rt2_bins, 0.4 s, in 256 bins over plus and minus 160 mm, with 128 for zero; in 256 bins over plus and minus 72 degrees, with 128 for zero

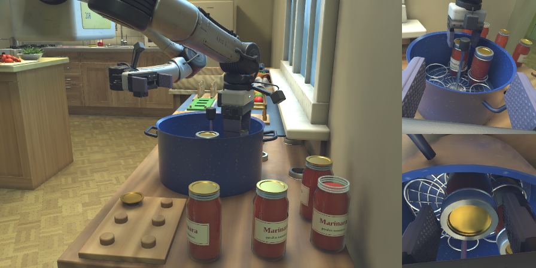R 512 -213 139, -1 0 -100, -28 -96 0, 67. L 273 -53 229, 82 -57 0, -57 -82 0, 86. Base. Camera 535 -1065 378, -13 95 -28, 99 13 0

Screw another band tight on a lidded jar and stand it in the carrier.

0 128 128 152 128 128 128 74 128 128 128 128 128 128 22 128 128 128
